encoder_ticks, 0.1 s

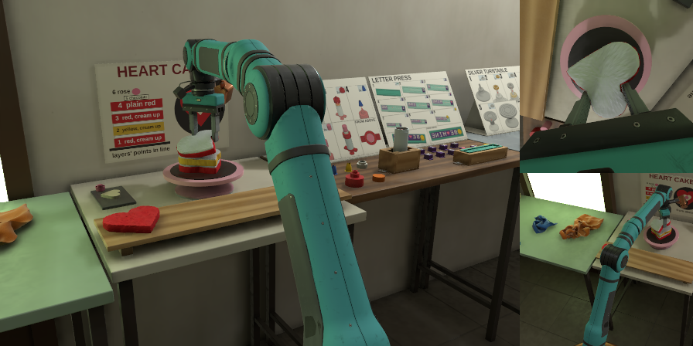R joints 7 29 61 0 90 47, 931 -107 156, 0 0 -100, 81 59 0, 56. Camera -282 360 460, 84 -45 -30, -47 -88 -1
2128,2375,2745,2047,3072,2584,56

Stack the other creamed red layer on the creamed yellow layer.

2133,2382,2764,2047,3046,2579,56
